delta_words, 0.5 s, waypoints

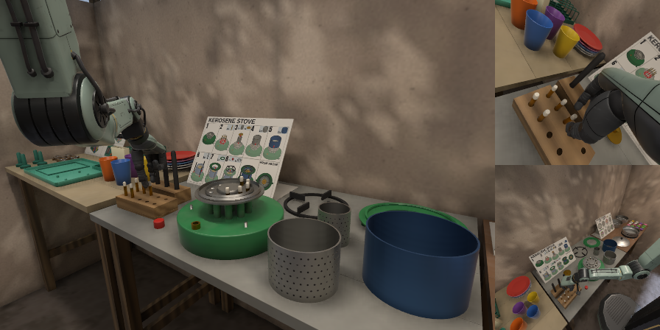R -332 264 875, 0 100 0, 14 0 99, 16, tips 20 32 149, 20 81 150, 8 52 89, -13 48 80. Base. Camera 357, -1 25 97, 100 3 0

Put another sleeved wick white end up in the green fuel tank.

R down 8 tipaway 0 close 11t500507500i501492500m500499499r500500500 B500500500
